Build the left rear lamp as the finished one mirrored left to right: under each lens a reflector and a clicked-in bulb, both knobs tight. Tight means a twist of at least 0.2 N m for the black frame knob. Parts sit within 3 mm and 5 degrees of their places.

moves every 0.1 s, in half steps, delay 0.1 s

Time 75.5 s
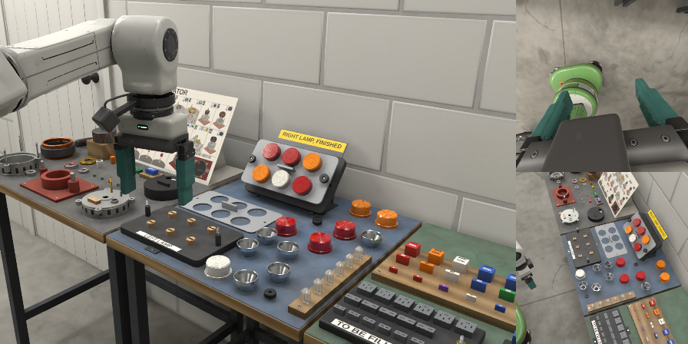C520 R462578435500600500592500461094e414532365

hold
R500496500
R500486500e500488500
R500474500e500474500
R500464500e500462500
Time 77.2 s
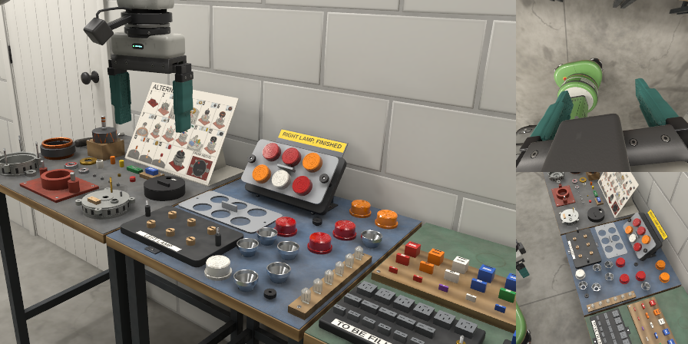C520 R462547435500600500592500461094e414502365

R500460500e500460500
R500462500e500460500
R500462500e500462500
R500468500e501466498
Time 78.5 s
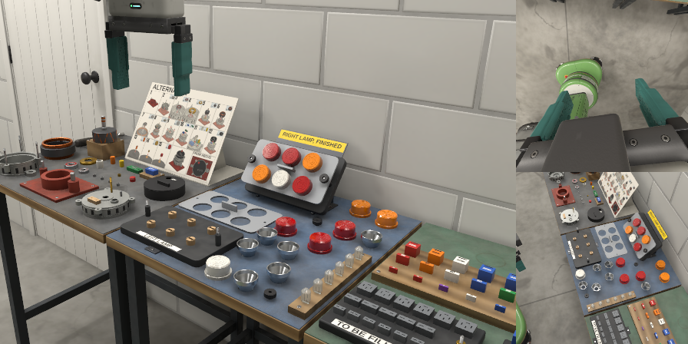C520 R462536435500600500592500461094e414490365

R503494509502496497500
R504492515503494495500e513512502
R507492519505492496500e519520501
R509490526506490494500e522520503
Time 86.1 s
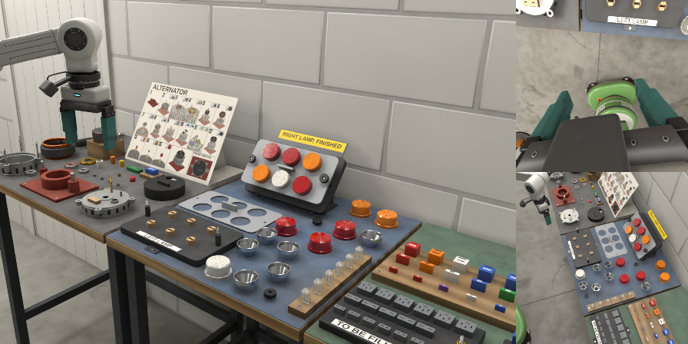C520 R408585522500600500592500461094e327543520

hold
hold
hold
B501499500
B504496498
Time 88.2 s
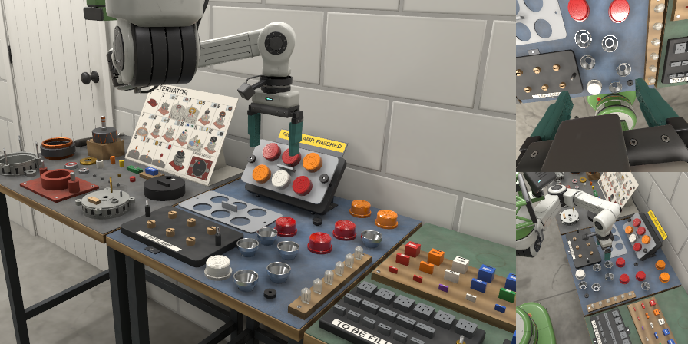C520 R518585519500600500581500441094e439543536

B526469483
B522474485
B518479488
B514484491
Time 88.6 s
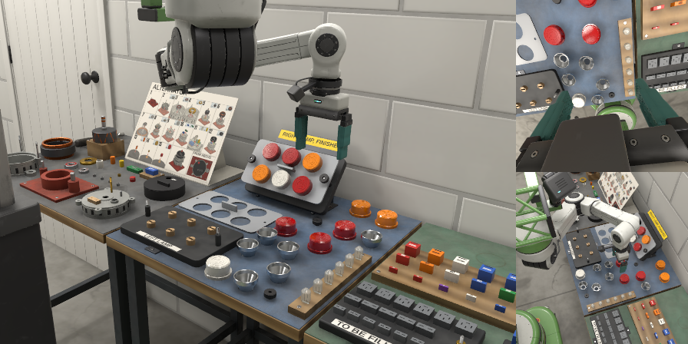C520 R540585515500600500578500438094e462543536

B509490495
hold
hold
hold
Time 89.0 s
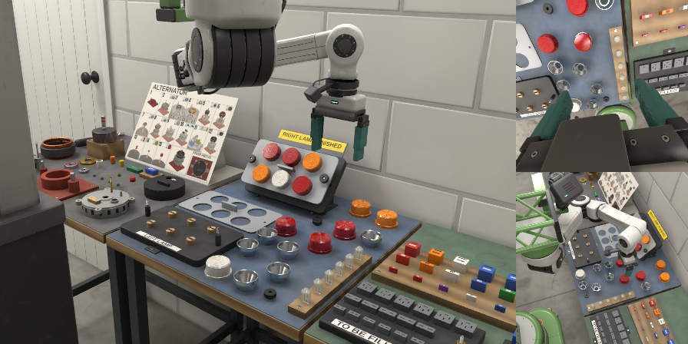C520 R544585515500600500578500437094e466543536

hold
hold
hold
R494512501500500500473e488488499
R486530503e478480497
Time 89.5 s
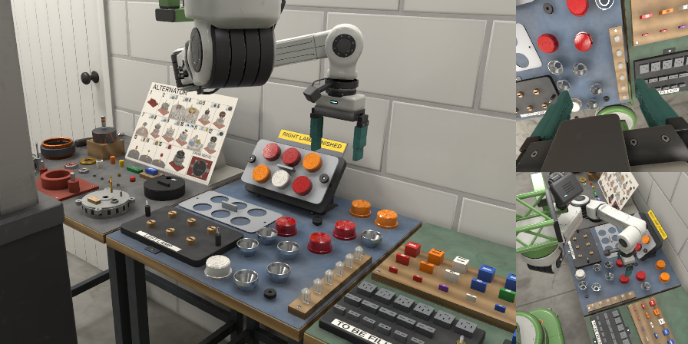C520 R544586515500600500578500437094e466542536

R475554505e463504487
R467574507e453532476
R461586508e449544468
R460592509e450548464
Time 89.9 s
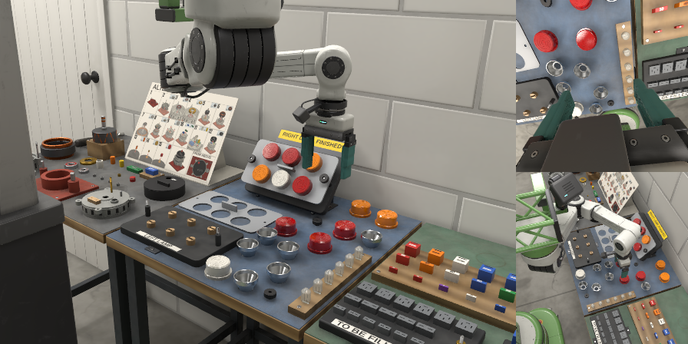C520 R537601516500600500578500437080e456546531

R460594509e451544462
R458592508e453538462
R457592510500498500500e456548454
R460592509e460550452
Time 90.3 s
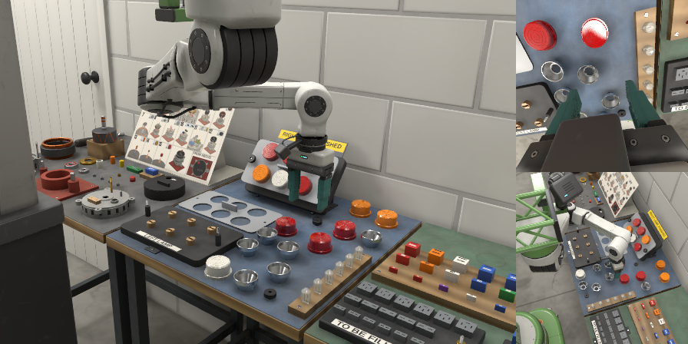C520 R529621518500600500578500437067e446556523

R463586509
R466576508
R474554507
R484532502
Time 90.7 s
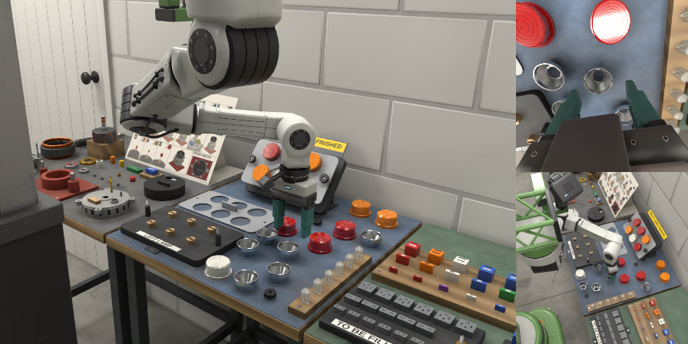C520 R522637520500600500578500438067e440563515

R493514500
hold
hold
hold
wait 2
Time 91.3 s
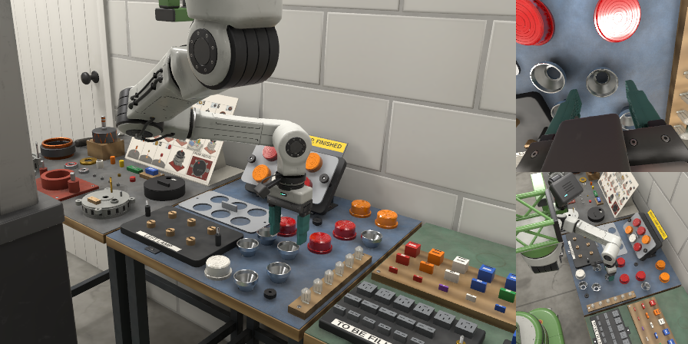C520 R521639520500600500578500438067e440563514

R503498499
hold
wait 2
R500510500
R499522502
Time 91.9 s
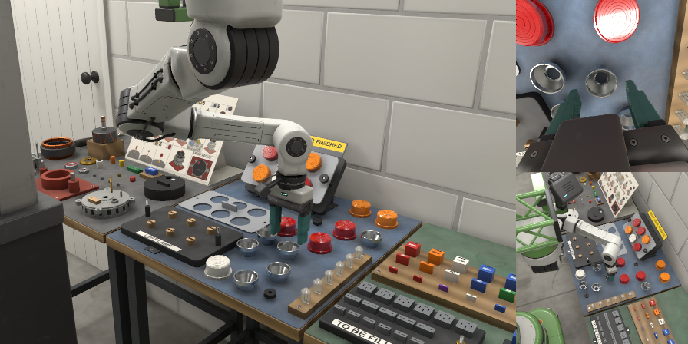C520 R521639520500600500578500438067e440564514

R499536502
R500542500
R500536500
R500522500
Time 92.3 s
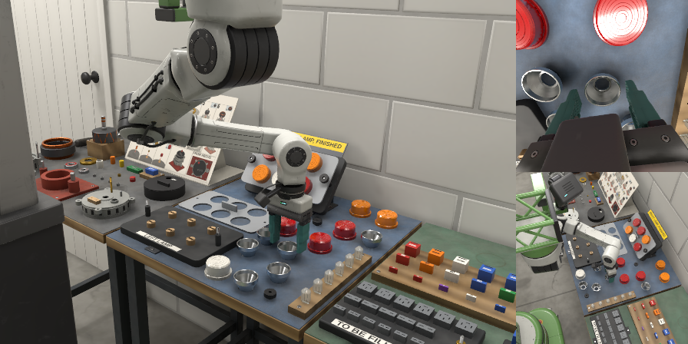C520 R521647520500600500578500438067e441567513

R500510500
hold
hold
R501498498502500501481
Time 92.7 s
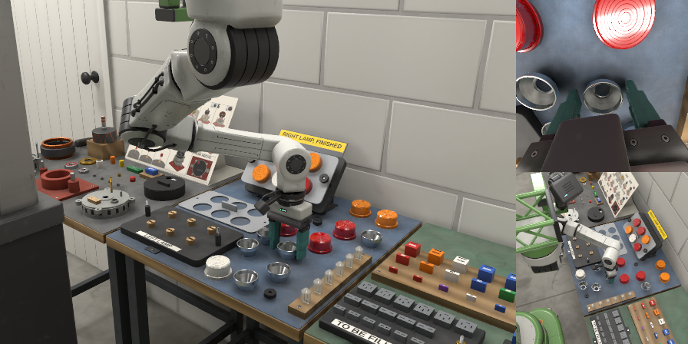C520 R521649521500600500578500438067e441568512

hold
R498500499500500500500
hold
hold
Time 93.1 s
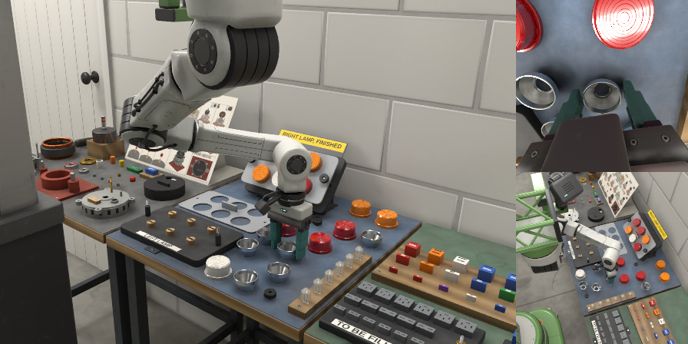C520 R521649520500600500578500438053e441568512

hold
R500496500
R500484500500500500495
R499468502
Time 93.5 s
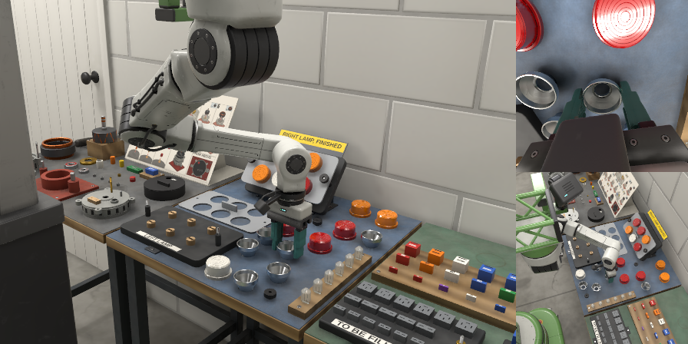C520 R521648520500600500578500438053e441567513

R484446509
R463432519
R437448533e444446487
R418476544e438450473
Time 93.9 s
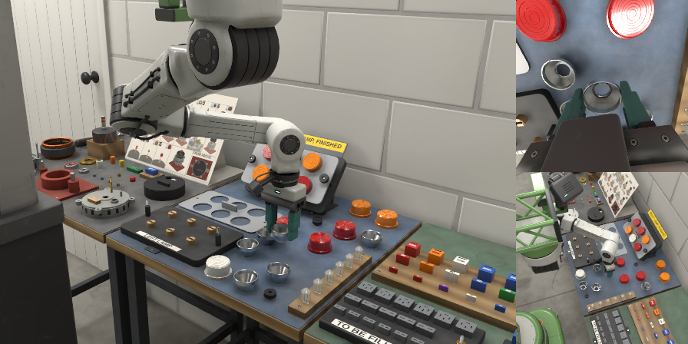C520 R513636524500600500578500438052e434559512

R408494552e439460462
R408500552e446466459
R408502552e452468461
R406502550e458472462
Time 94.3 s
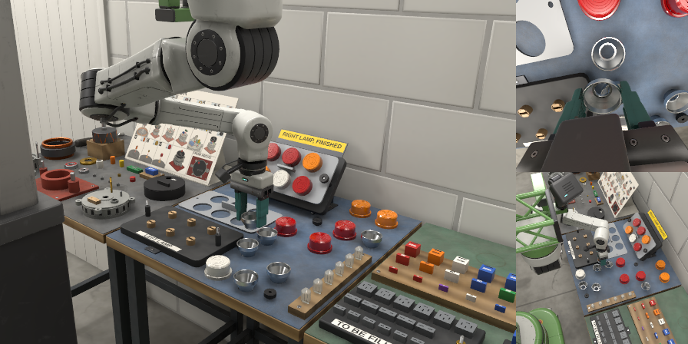C520 R494636536500600500578500438052e422551504

R406502550e464476464
R407500553e471480468
R408500552e476482472
R406502550e481486478
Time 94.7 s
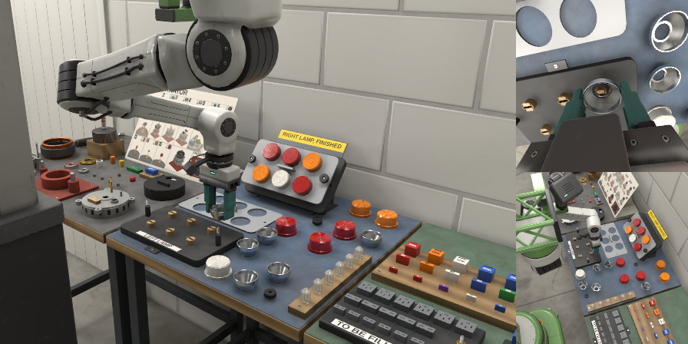C520 R474636547500600500578500438052e415547497

R408502552e484490480
R409500550e488492485
R415500549
R422500544
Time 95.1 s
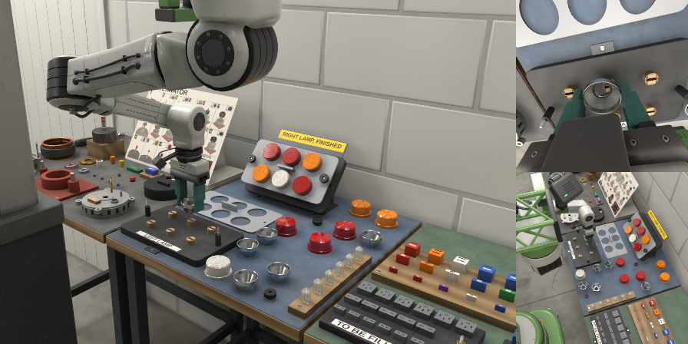C520 R454636558500600500578500438052e413545494

R443500532
R466500518
R486500507
R494500501
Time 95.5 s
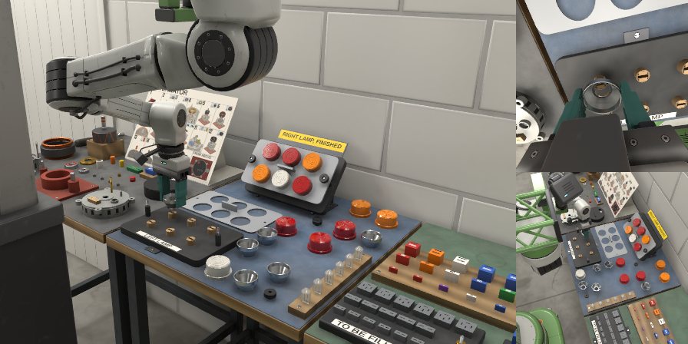C520 R446636562500600500578500438052e413546494

hold
hold
R502518501
R500534500
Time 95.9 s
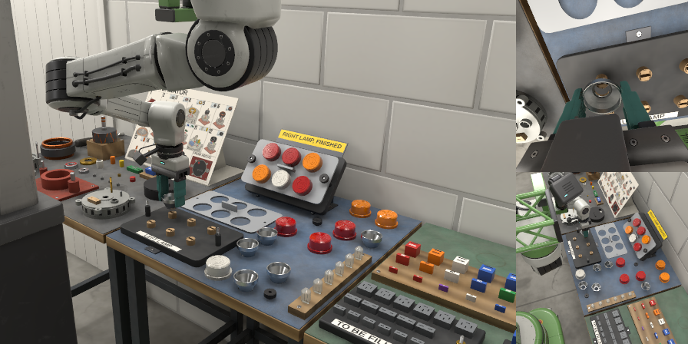C520 R445638563500600500578500438052e413546494

R500538500
R499528502e507512504
R500516500e503504502
R500504500
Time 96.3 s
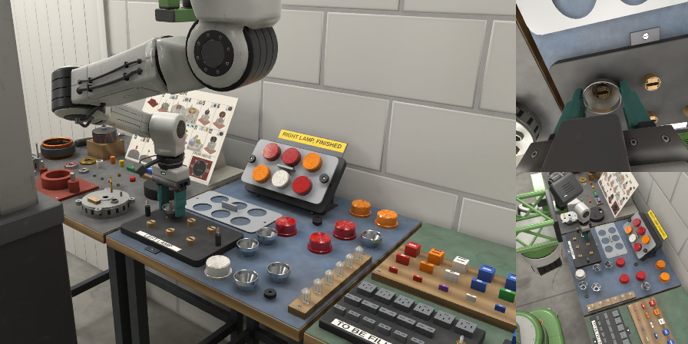C520 R445644563500600500578500438052e415550494

hold
hold
R500500500500500500510
hold
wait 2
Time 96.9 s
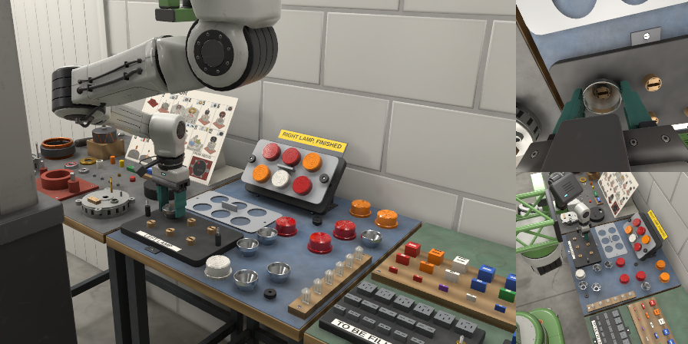C520 R445644563500600500578500438062e415550494

hold
hold
R501490498
R501474498
R512456496
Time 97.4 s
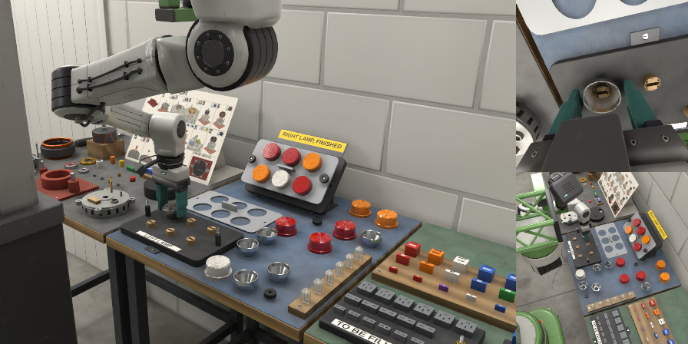C520 R445642562500600500578500438062e414549494

R532440488
R559446477500500500505e492466504
R584476467e504484515
R600502461e517504526
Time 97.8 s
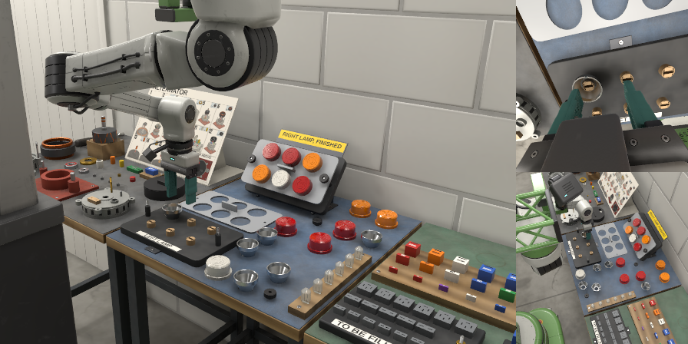C520 R457632558500600500578501438062e413543495

R606512460e522514529
R606512460e527518532
R603514461e532522536
R603514461e538528537
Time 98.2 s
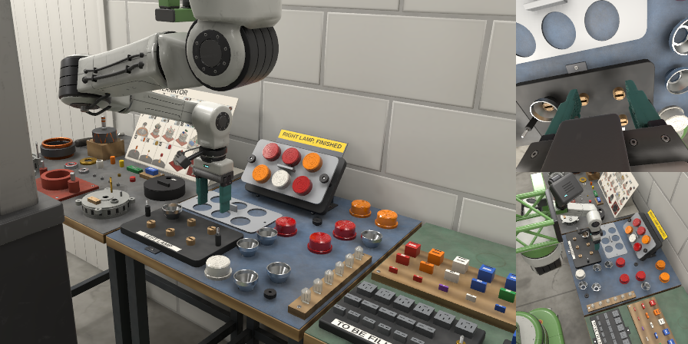C520 R480635549500600500578501438067e419546502

R604514459e543528541
R600512461e547528541
R597512463e550530541
R579510471e545526533
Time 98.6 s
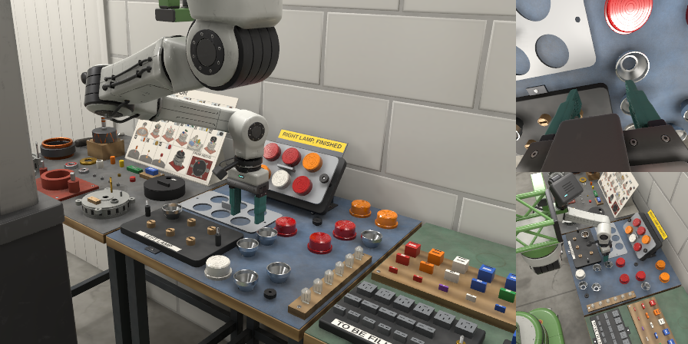C520 R501638541500600500578500438067e429553511

R554506481e532518521
R528502487e517508511
R511502495
hold
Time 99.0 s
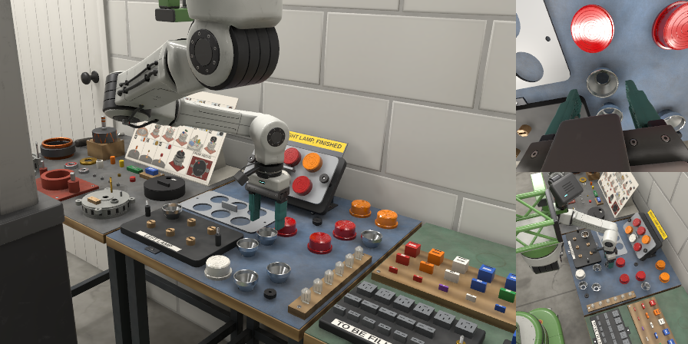C520 R509639538500600500578500438067e434555514

hold
hold
R500510500
R500522500
R500534500
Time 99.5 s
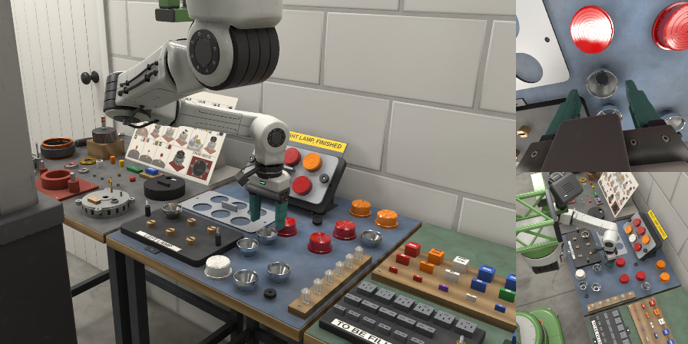C520 R509641538500600500578500438067e434557514

R500540500
R501536498
R500524500
R500510500
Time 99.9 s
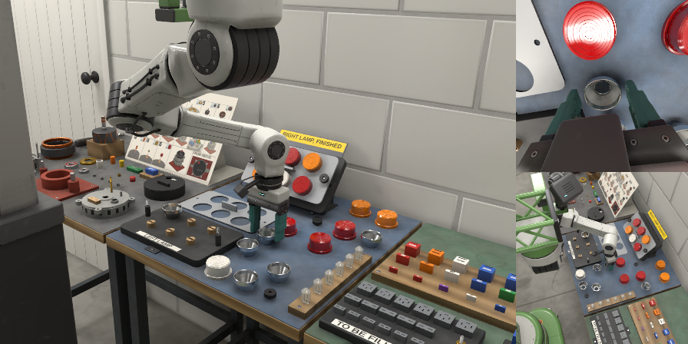C520 R509648538500600500578500438067e436561513

R500502500
hold
R500498500500498500481
hold
hold
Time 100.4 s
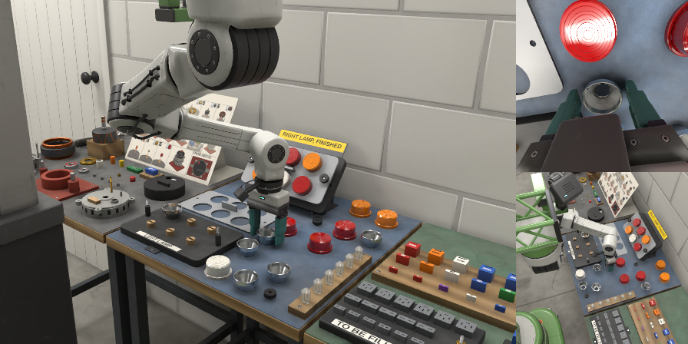C520 R509649538500600500579500438067e436561513

hold
hold
hold
hold
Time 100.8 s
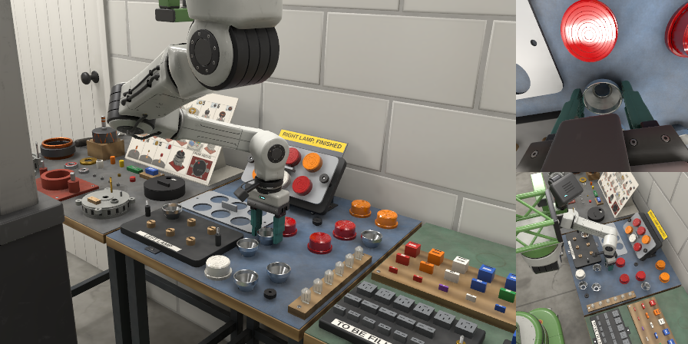C520 R509649538500600500579500438053e436561513

hold
R500492500500500500495
R500478500
R489462502500506500500
R472450506500514500500
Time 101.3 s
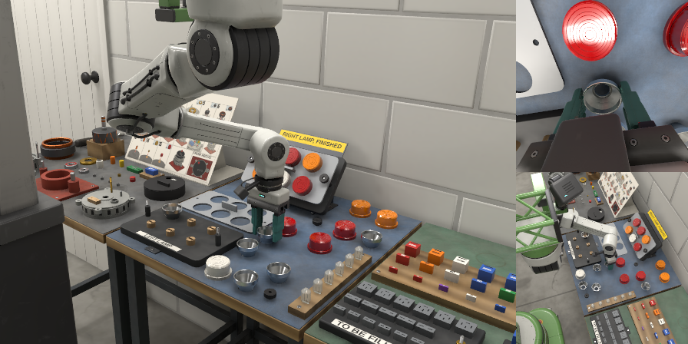C520 R509646538500600500578500438052e434558513

R452456511500522500500e461450491
R434474516498530499500e457452481
R425490519498534499500e456460473
R422496520500536500500
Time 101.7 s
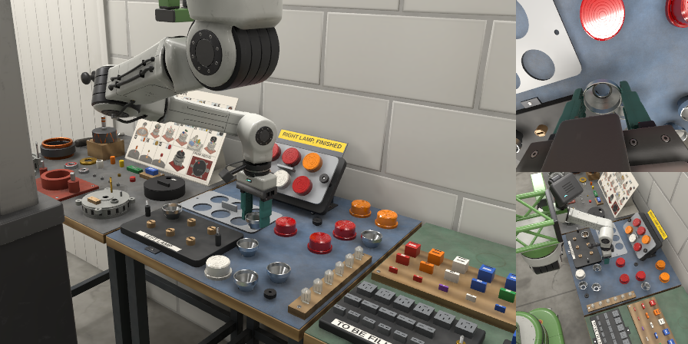C520 R497638541500600500566500425052e425549509

R422496520502536501500
R422494520500536500500
R422496520500536500500
R421496522500536500500
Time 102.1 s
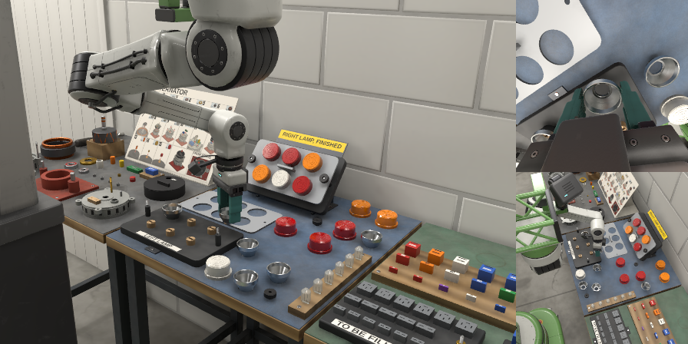C520 R480638546500600500543500410052e418543502

R423496521500534500500
R425496519500534500500e478476476
R437496516502530501500
R456496512502520501500
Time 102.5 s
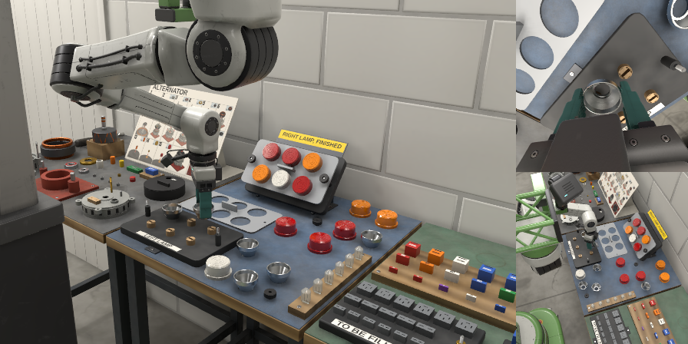C520 R464637550500600500519500402052e413538497

R477498506500512500500
R489500502
hold
hold
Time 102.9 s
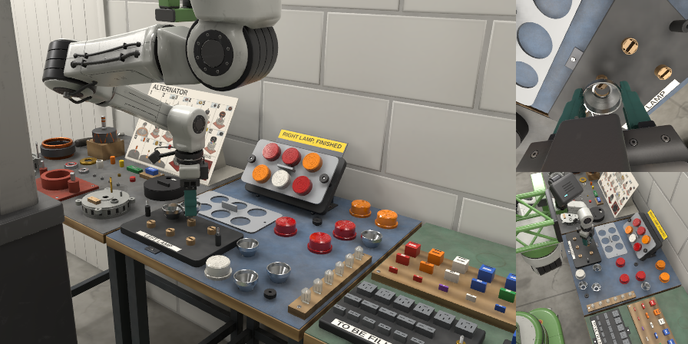C520 R459637551500600500512500401052e412538496

hold
R503516499
R503534499
R503536499
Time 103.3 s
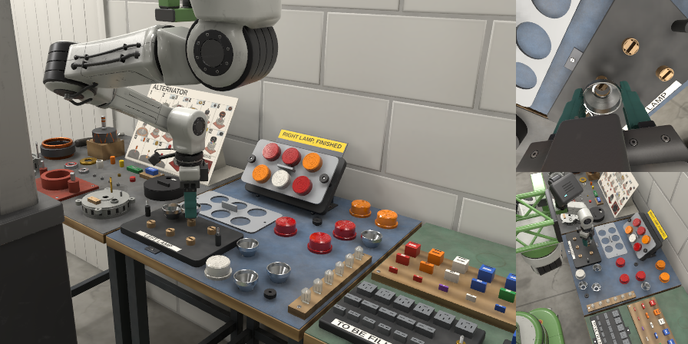C520 R460640551500600500512500401052e413541496

R501528498
R501516498
hold
hold
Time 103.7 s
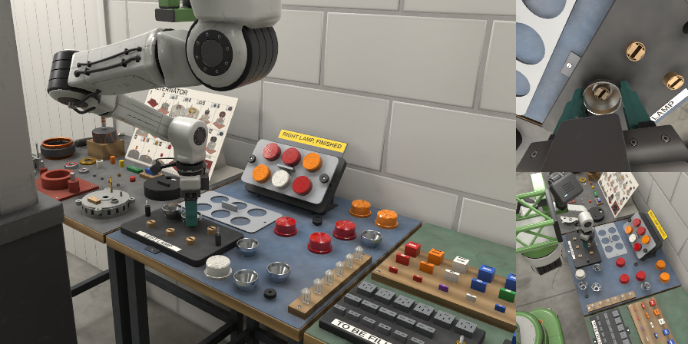C520 R460644551500600501512501401052e414543496

R501502498500500500510
hold
hold
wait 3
R497490501
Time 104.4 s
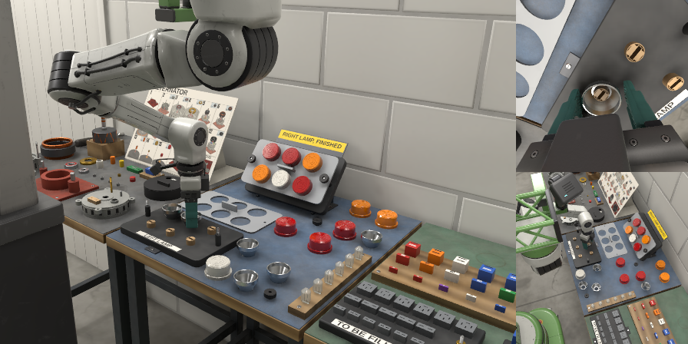C520 R460644551500600500512500401062e414543496

R497476501
R508454491e491466499
R523436477e488454497
R543442457500500500505e491462496
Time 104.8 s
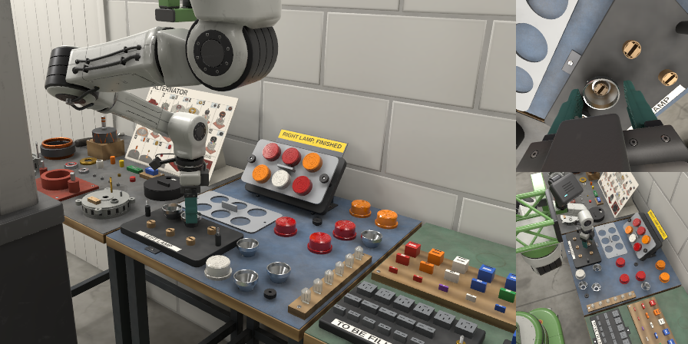C520 R461637550500600501512501401062e412537496

R563468438e497482501
R573492426e504498508
R575504420e510508514
R571506415e511518512
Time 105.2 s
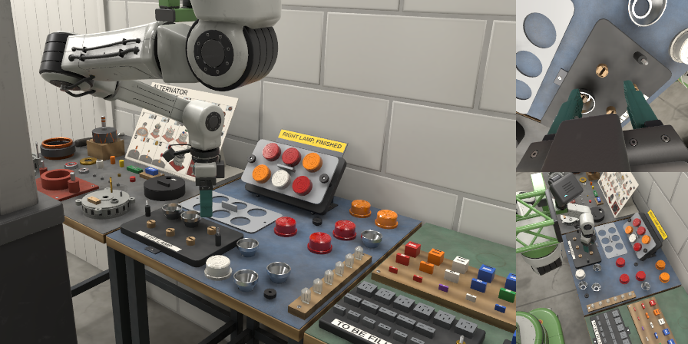C520 R474632536500600501512501401067e412535497

R563506412
R555506407
R548506402
R541506400
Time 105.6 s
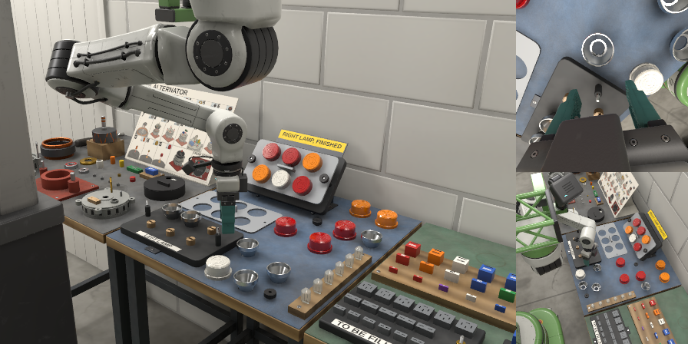C520 R487633517500600501512501401067e414542497

R533506397
R527510398
R526518407
R520522427
